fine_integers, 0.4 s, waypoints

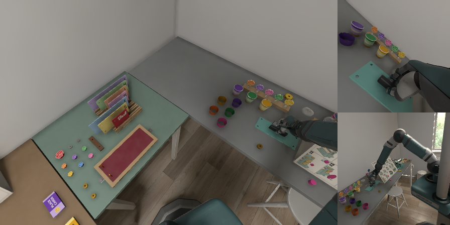R 595 301 925, -1 3 -100, 91 42 0, 8, tips 16 35 124, 24 58 126, 7 58 125. Base. Head 64 58. Camera -30 235 1618, 23 48 -85, 90 -43 0
59542,30138,92507,-16723,-26234,-324,778,1565,3539,12359,2387,5808,12557,699,5828,12503,0,0,0,11217,10130

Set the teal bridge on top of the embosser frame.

58851,31058,98127,-16729,-26235,-324,0,1935,6444,10965,2071,4204,11913,535,4335,11713,6,0,2,11204,10130
